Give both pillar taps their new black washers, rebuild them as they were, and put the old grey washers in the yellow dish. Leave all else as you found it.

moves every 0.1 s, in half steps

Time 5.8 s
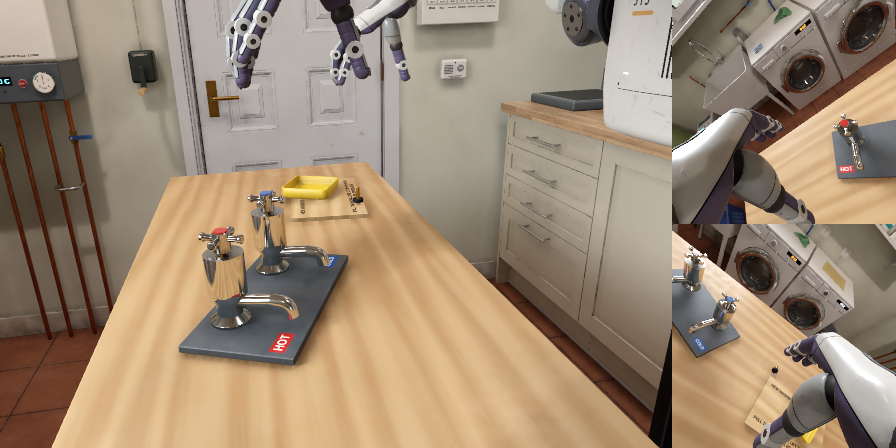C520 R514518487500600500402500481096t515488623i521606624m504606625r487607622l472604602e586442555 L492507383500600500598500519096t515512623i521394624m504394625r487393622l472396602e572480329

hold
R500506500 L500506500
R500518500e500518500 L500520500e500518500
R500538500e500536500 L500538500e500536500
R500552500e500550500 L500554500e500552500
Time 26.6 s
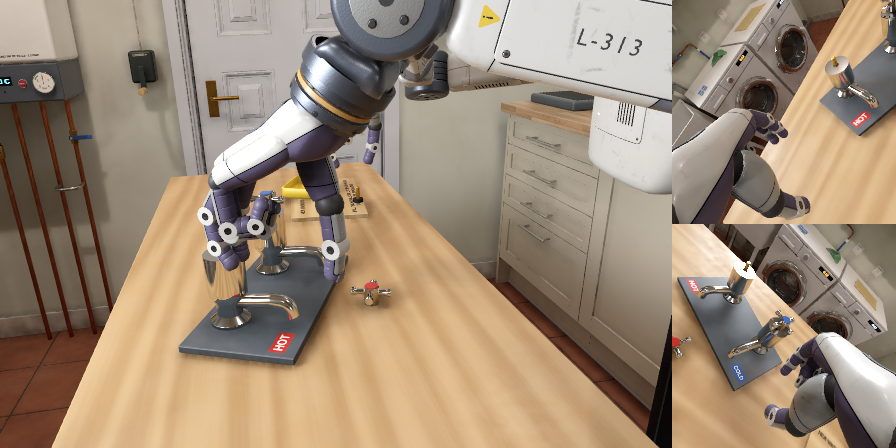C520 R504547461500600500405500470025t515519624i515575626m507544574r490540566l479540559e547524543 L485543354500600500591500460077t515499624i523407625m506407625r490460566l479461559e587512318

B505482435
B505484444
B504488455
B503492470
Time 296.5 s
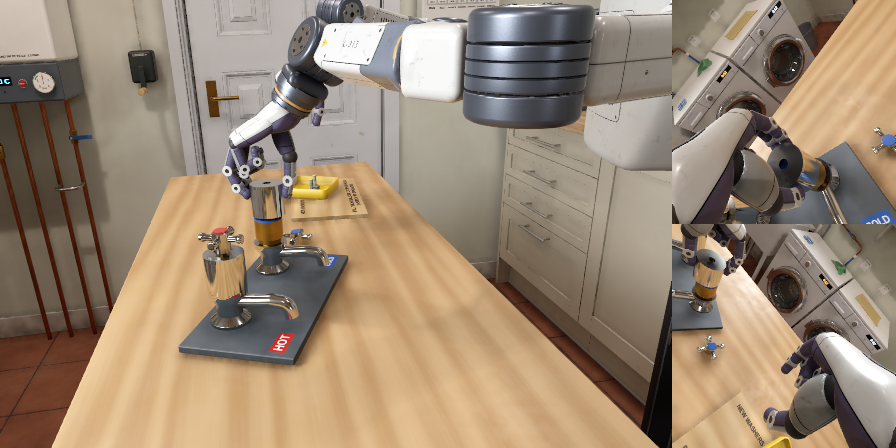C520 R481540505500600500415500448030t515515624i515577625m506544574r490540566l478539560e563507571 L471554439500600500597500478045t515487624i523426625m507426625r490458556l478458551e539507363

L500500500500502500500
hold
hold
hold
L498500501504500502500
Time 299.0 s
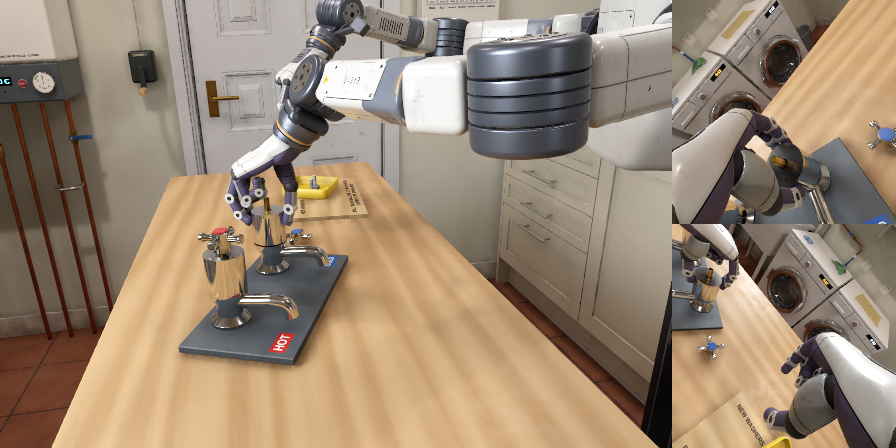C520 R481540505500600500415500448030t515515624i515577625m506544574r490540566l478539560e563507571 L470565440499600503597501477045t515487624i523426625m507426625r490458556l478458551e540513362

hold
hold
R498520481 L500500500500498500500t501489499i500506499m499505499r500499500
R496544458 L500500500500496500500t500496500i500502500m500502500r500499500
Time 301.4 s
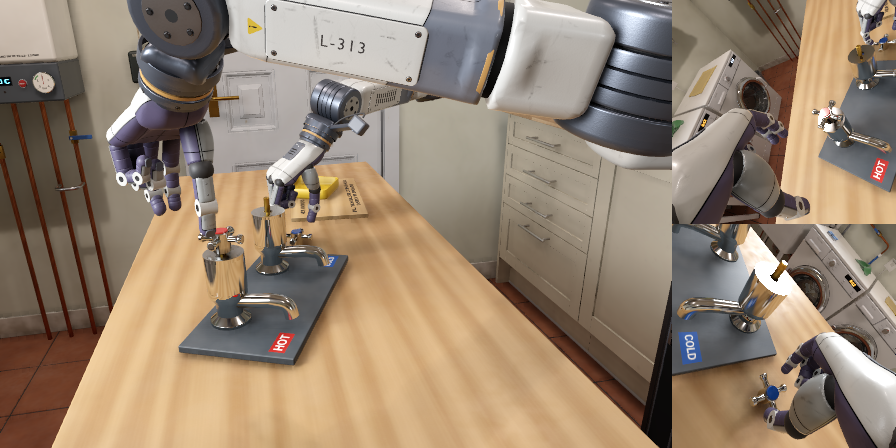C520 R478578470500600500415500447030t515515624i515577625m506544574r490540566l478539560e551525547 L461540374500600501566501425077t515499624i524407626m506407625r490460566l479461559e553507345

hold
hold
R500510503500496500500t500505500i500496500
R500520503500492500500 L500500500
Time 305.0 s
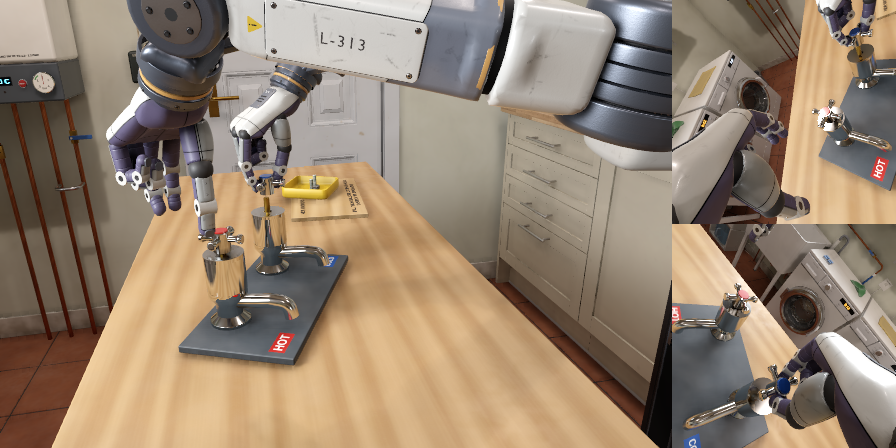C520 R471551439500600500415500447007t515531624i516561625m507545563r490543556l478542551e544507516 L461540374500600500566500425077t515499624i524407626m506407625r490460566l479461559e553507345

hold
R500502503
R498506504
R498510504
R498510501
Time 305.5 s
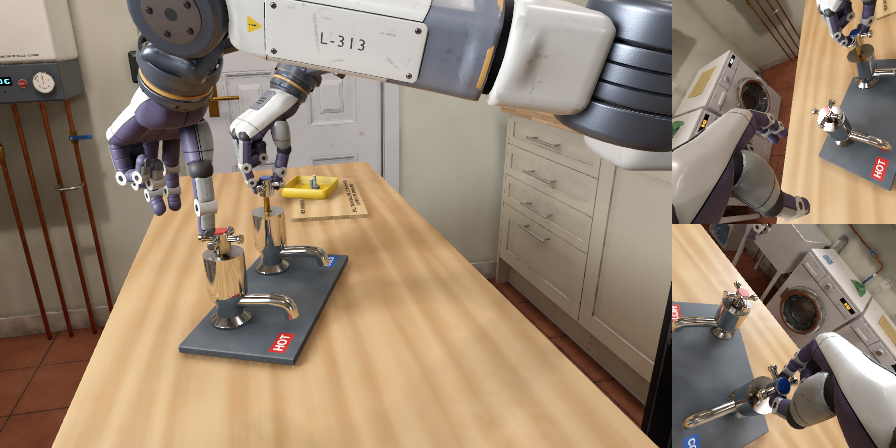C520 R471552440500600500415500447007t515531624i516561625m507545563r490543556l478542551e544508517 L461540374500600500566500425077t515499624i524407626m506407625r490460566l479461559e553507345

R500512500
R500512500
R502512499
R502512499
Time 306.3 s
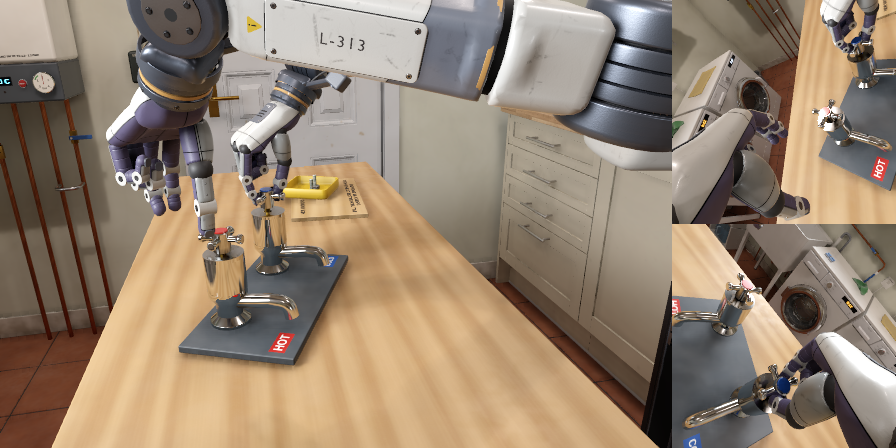C520 R470557440500600500415500447007t515531624i515562625m507545563r490543556l478542551e544510517 L460540374500600500566500425077t515499624i524407626m506407625r490460566l479461559e553507345

R502506499
hold
hold
R500502500500498500500t502512496i502488496
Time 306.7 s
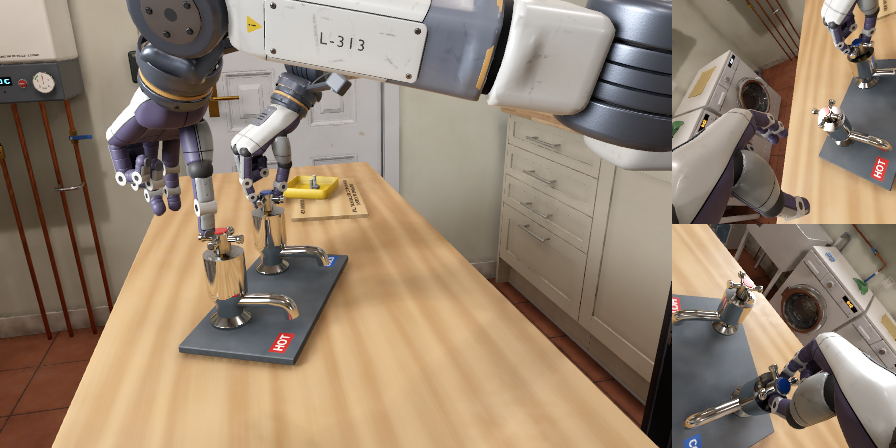C520 R470558440500600500415500447007t515531624i515562625m507545563r490543556l478542551e544511517 L460540374500600500566500425077t515499624i524407626m506407625r490460566l479461559e553507345

Rt501504499i501496499
R500500500499498498500t500499500i500501500
Rt500497500i500503500
R500498500t500497500i500503500
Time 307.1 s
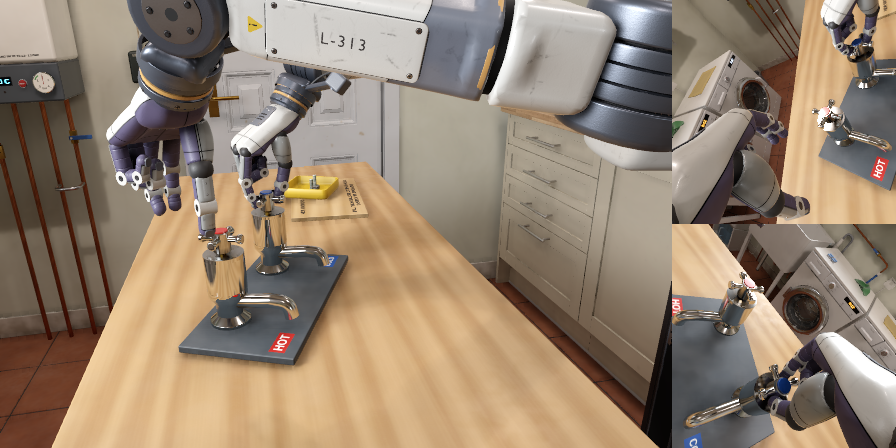C520 R470558440500600500416500446011t515529624i515565625m507545563r490543556l478542551e544511517 L461540374500600500566500425077t515499624i524407626m506407625r490460566l479461559e553507345

R500492500500502500500
R500480500m500499502r500499502l500499501
R500470500t500499500i500501500m500499506r500498503l500498503
R503468498t500499500i500501500r501497504l501498505
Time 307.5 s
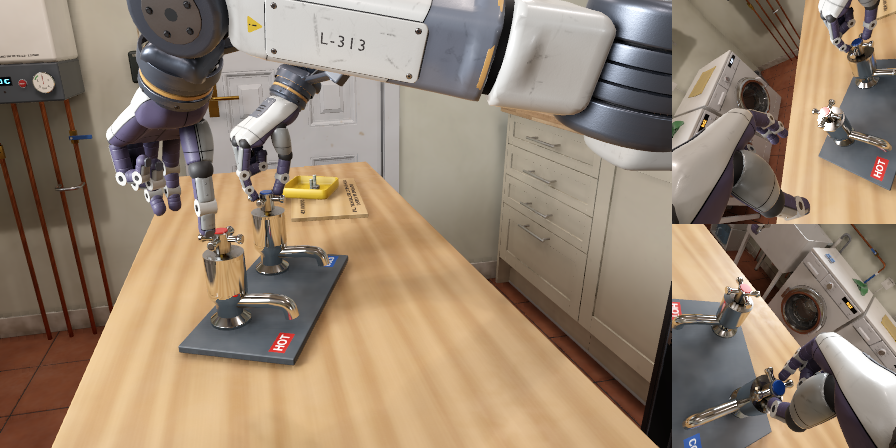C520 R471554440500600500415500447013t515527624i515567625m507544567r490542559l478541553e544509517 L461540374500600500566500425077t515499624i524407626m506407625r490460566l479461559e553507345

R505472496r500500504l501499503
R503484498m500500502r500500504
R500492500m500500502r500500504l500500502
Rr500500502l500500503
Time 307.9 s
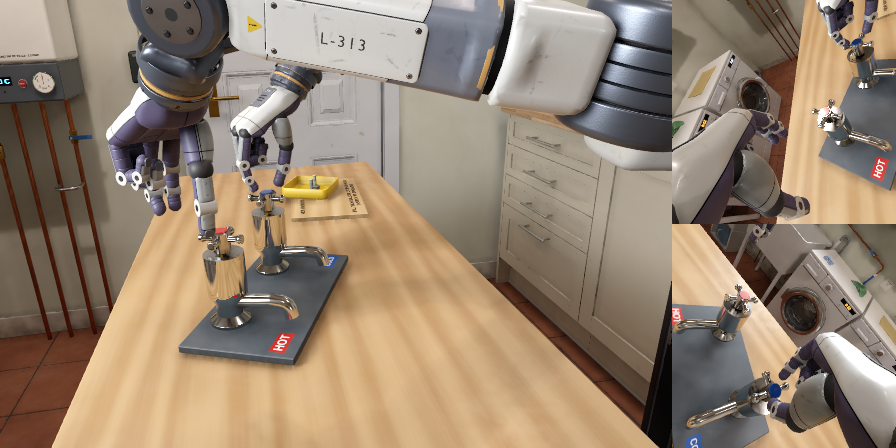C520 R471551439500600500415500447014t515527624i515567625m507544570r490541564l478540557e544508517 L461540374500600500566500425077t515499624i524407626m506407625r490460566l479461559e553507345

Rm499500502r500500502l500500502
Rt500499500i499500500m499500502l500500502
Rt500504500i500496500m500500504r500499502l501499502
Rm500500503l501499501
Ri500495500
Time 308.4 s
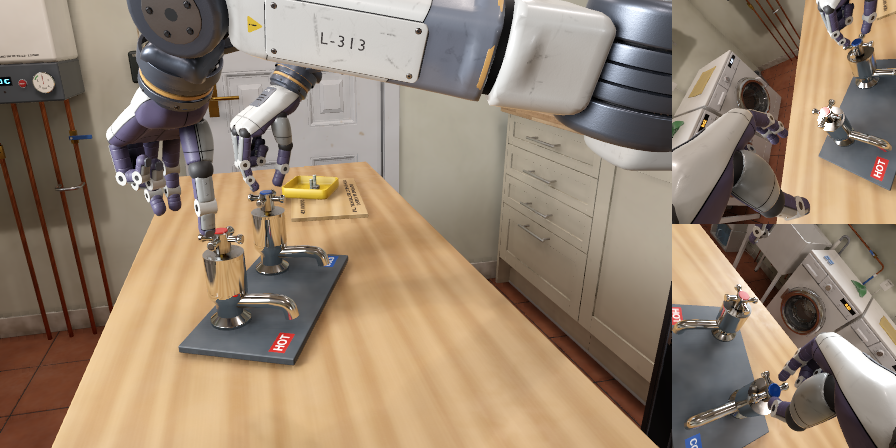C520 R471551439500600500415500447010t515529624i515565625m506543574r490540566l479539560e544507517 L461540374500600500566500425077t515499624i524407626m506407625r490460566l479461559e553507345

Rt500503500i500495500
Rt500503500i500495500
Ri501495500
Rt500503500i501495500
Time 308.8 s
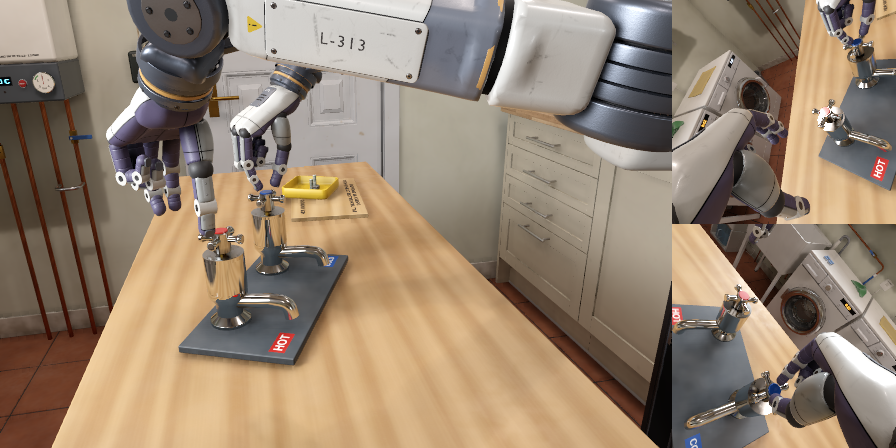C520 R471551439500600500415500447004t515533624i516559626m506544574r490540566l479539559e544507517 L461540374500600500566500425077t515499624i524407626m506407625r490460566l479461559e553507345

Rt500503500i501495500
Rt500503500i500495500
Rt500503501i500495500
Rt499503500
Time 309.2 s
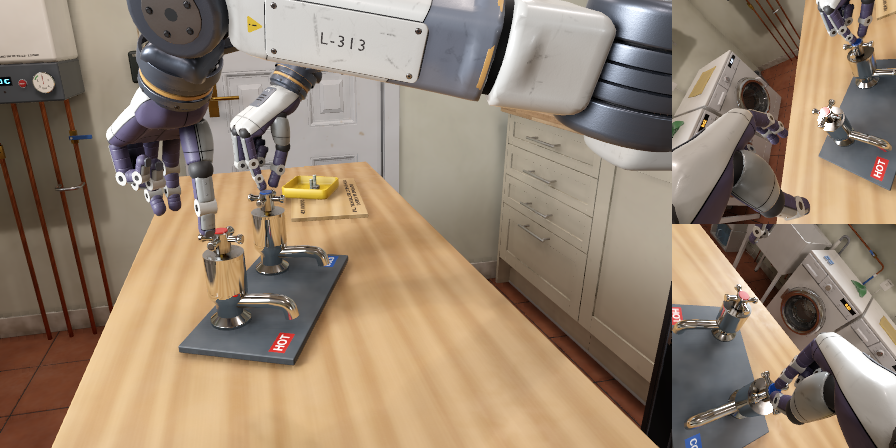C520 R471551439500600500415500447000t515536624i516553626m506544574r490540566l479539559e544507517 L461540374500600500566500425077t515499624i524407626m506407625r490460566l479461559e553507345

Rt500504500
R500504500t500505500
R500510500t500505500
R500516500t500502499i500497499
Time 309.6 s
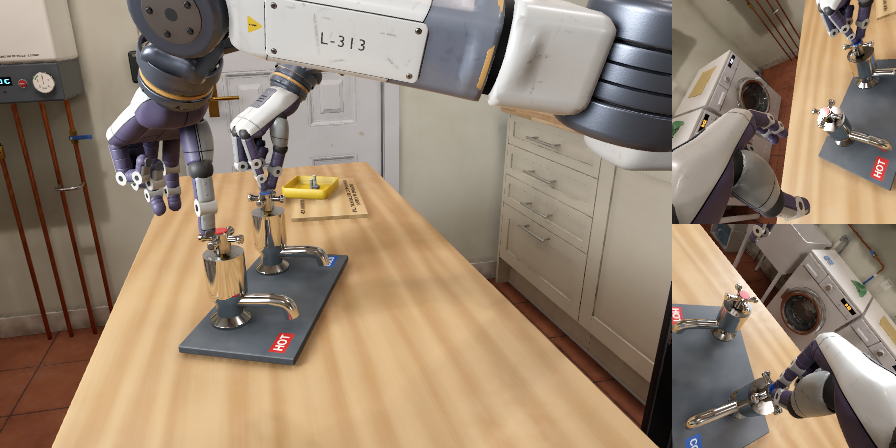C520 R471551439500600500415500447000t515540625i516552626m506544574r490540566l479539559e544508517 L461540374500600500566500425077t515499624i524407626m506407625r490460566l479461559e553507345

R500520500t500505498i501494498m500500498r500500498l500500499
R501526502i501494498m500500497r500500497l500500498
R501534502m500500497r500500497l500500497
R501540502m500500497r500500497
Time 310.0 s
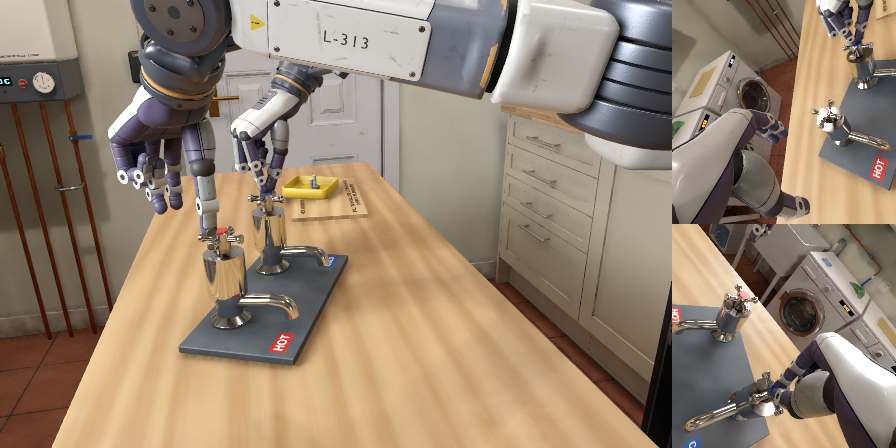C520 R471552439498600499415498447000t515540624i517551626m506544571r490540563l479539557e544509517 L461540374499600500566501425077t515499624i524407626m506407625r490460566l479461559e553507345

R501542502t501508498i501491497r500501498l500501498
Ri502491497m500500498
Rt501507498r500501499
R500536500t501508497i502490496m500500499
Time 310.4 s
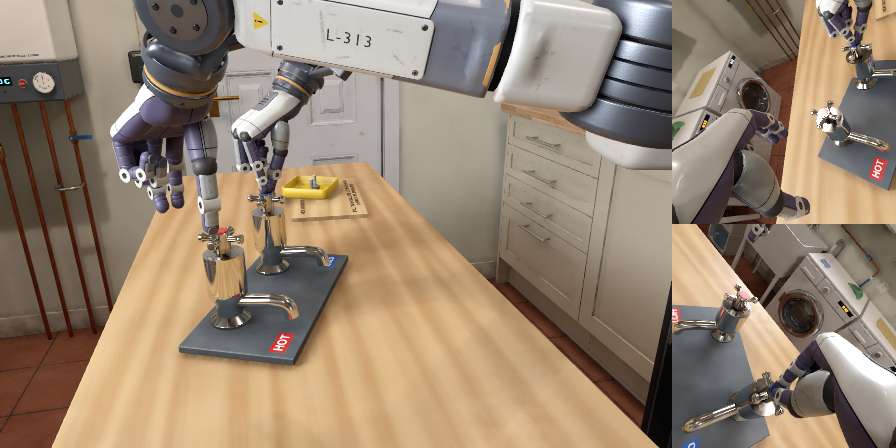C520 R471552439498600498415497447000t515540625i517551625m506544569r490541561l478540556e544509517 L461539374499600500566501425077t515499624i524407626m506407625r490460566l479461559e553507345

R503524500t501509497i502489496m500500498r500501498l500500499
R503512500t501511496l500501498
R503502500t501512496i502487495m500501498r500501498
R503496498t501507498i501491497e499486496
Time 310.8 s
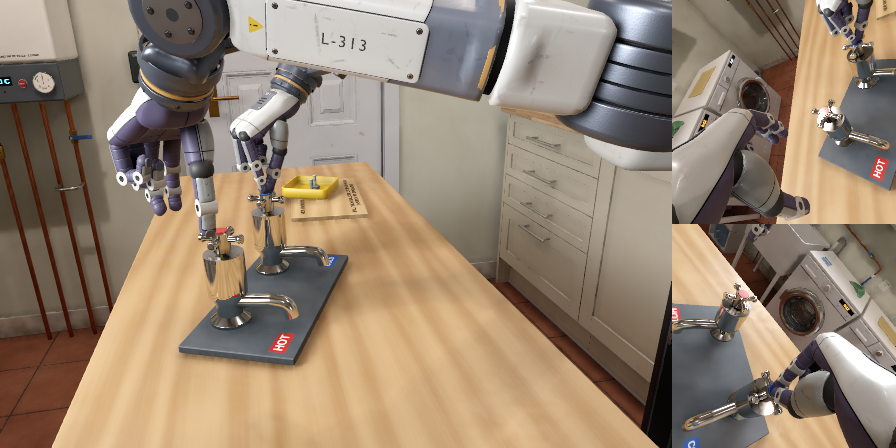C520 R471552440499600499415499447000t515541624i518551626m506544567r490542559l478541554e544509517 L461540374500600500566500425077t515499624i524407626m506407625r490460566l479461559e553507345

Re499488496
R503496500t501508497m500499501r500499501
R501498502
Rt501510497i501491497r499500500
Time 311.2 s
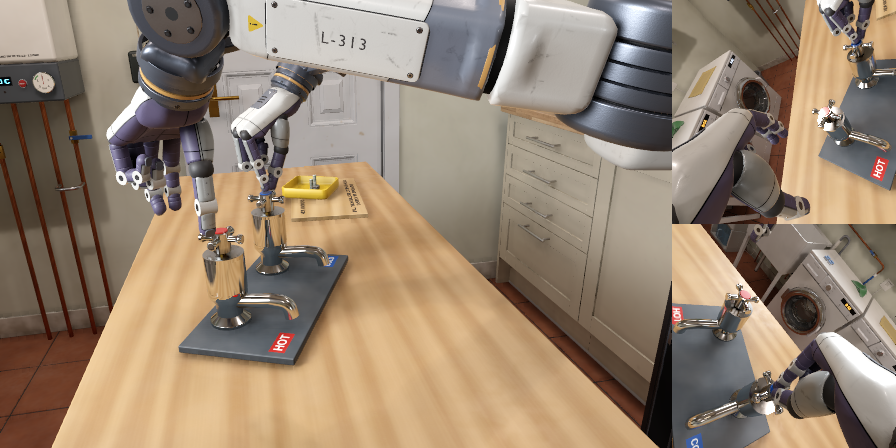C520 R471551439500600500415500447000t515540624i517550625m506544567r490541560l478541554e544507517 L461540374500600500566501425077t515499624i524407626m506407625r490460566l479461559e553507345

Rt501512496i501488496m500500499
Rt502513495i502487495m500501498r500501498l501500499
Rt502512496i502489496l500500499
R500496500t501503499i500499500m501500500r501500500l501500500
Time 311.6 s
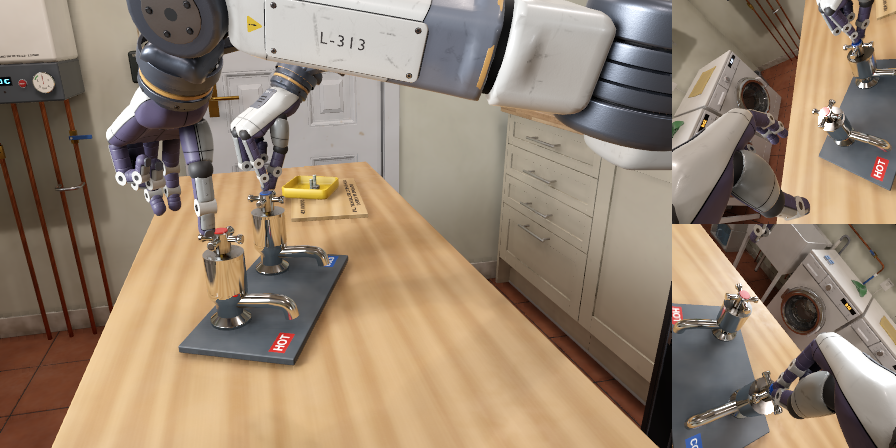C520 R471551439500600500415500447000t514540624i518549625m506544566r490542558l478541553e544507517 L461540374500600500566500425077t515499624i524407626m506407625r490460566l479461559e553507345

R500492503t500480502i497523503m500499505r500499504l501499504
R507478520500506500500t501462500i498542501m500500506l500499503
R518464547500512500500t500462499i498542499m500500506
R530454583500518500500t500476498i500527497m500500505r500500502l500500502
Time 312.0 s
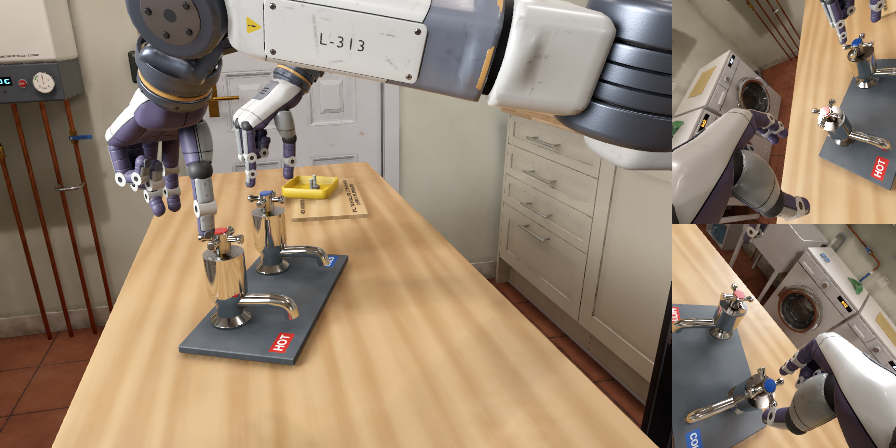C520 R472547443500600500414500450040t515508626i515582629m506544572r490541562l478540556e544505521 L460540374500600500566501425077t515499624i524407626m506407625r490460566l479461559e553507345

R542456611500522500500i500512497m500500502r500500502
R548462626502524499500t500498500i500506498m500500501r500500502e526472626
R551468630500526497500i500504498r500500502l500500502e536474623
R551470630500526497500i500504498e544476620 Le500494500
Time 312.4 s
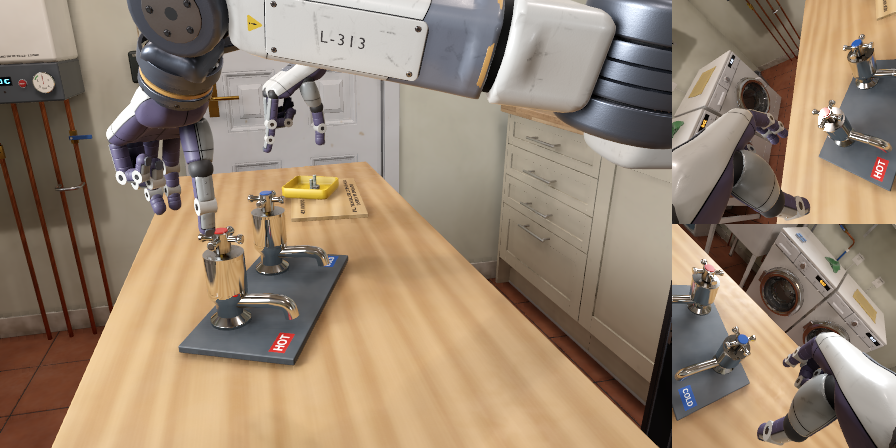C520 R481539466500600500407499464053t515499624i515590628m507544574r490541564l479540558e549500544 L460540374500600500566501425077t515499624i524407626m506407625r490460566l479461559e553506345

R551474630502526499500i500504498r500499501e550484612
R551472630500524500500i500505498r500499501l500499501e557484608
R552478631502524499500i500505498e563490603
R544478615500522497500i500505498e559492584
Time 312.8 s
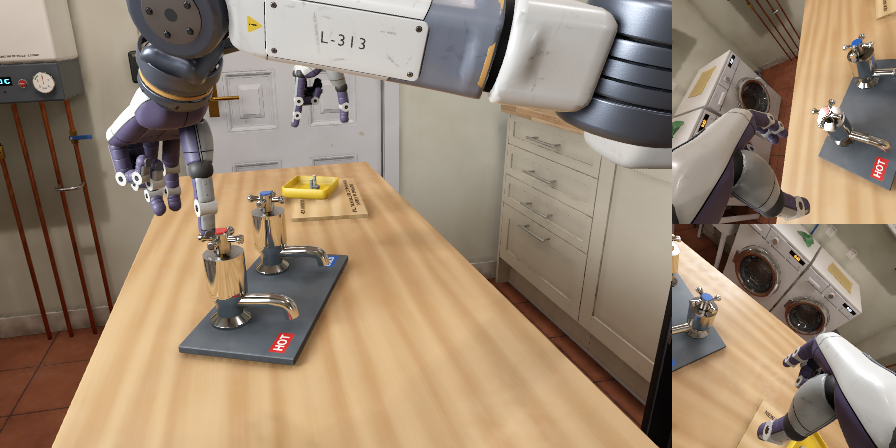C520 R491534490499600500402499480052t515499625i515590628m507544574r490540566l478539560e560497566 L461540374500600500566501425077t515499624i524407626m506407625r490460566l479461559e554506345

R535484592500518497500i500504498l501500500e550494562
R520490553i500504498
R509494521502504499500i500504498
R501500502i500504498
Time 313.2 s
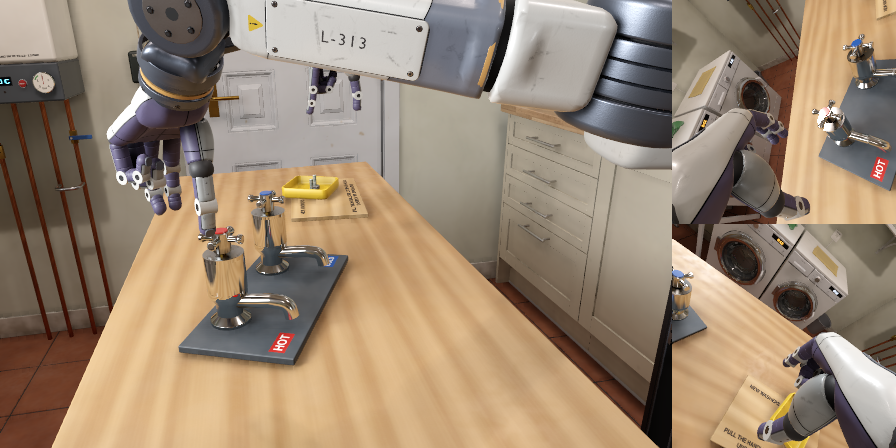C520 R496532503500600500401500488052t515499625i515590628m507544574r490540566l479539560e567497575 L461540374500600500566500425077t515499624i524407626m506407625r490460566l479461559e554506345

Ri500504498
Ri500504498
Ri500505498
Ri500505498
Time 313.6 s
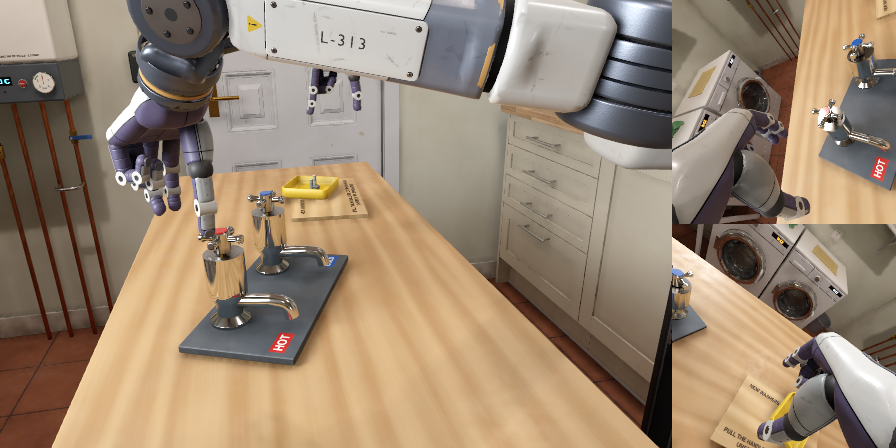C520 R496532503500600500401500488052t515499625i515590628m507544574r490540566l479539560e566496574 L461540374500600500566500425077t515499624i524407626m506407625r490460566l479461559e553506345

Ri500505498
Ri500504498
Ri499504498
Ri499504498
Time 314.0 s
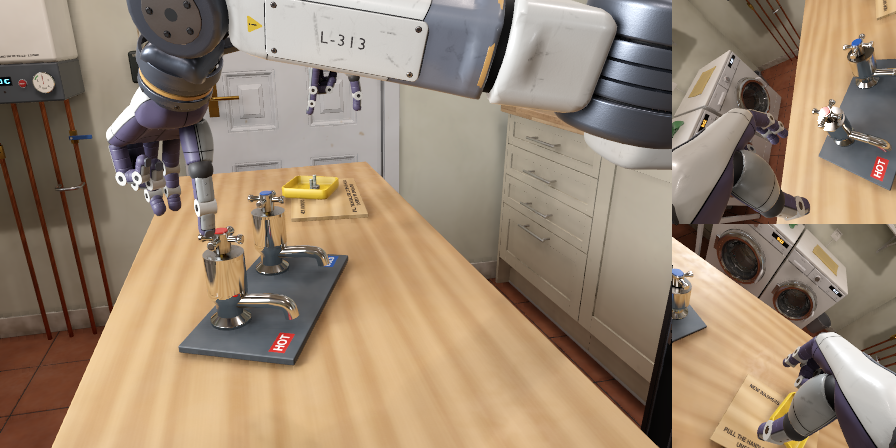C520 R496532503500600500401500488052t515499625i515590628m507544574r490540566l479539560e566496574 L461540374500600500566500425077t515499624i524407626m506407625r490460566l479461559e553506345

Ri500504498
Ri500504498
Ri500504498
Ri500505498
Ri500505498
Ri500505498
Ri500504498
Ri500504498
Ri500504498
Ri500504498
Ri500504498
Ri500504498
Ri500505498
Ri500505498
Ri500505498
Ri500504498
Ri500504498
Ri500504498
Ri500504498
Ri500504498
Ri500504498
Ri500505498
Ri500505498
Ri500505498
Ri500504498
Ri500504498
Ri500504498
Ri500504498
Ri500504498
Ri500504498
Ri500505498
Ri500505498
Ri500505498
Ri500504498
Ri500504498
Ri500504498
Ri500504498
Ri500504498
Ri500504498
Ri500505498
Ri500505498
Ri500505498
Ri500504498
Ri500504498
Ri500504498
Ri500504498
Ri500504498
Ri500504498
Ri500505498
Ri500505498
Ri500505498
Ri500504498
Ri500504498
Ri500504498
Ri500504498
Ri500504498
Ri500504498
Ri500505498
Ri500505498
Ri500505498
Ri500504498
Ri499504498
Ri499504498
Ri500504498
Ri500504498
Ri500504498
Ri500505498
Ri500505498
Ri500505498
Ri500504498
Ri500504498
Ri500504498
Ri500504498
Ri500504498
Ri500504498
Ri500505498
Ri500505498
Ri500505498
Ri500504498
Ri500504498
Ri500504498
Ri500504498
done
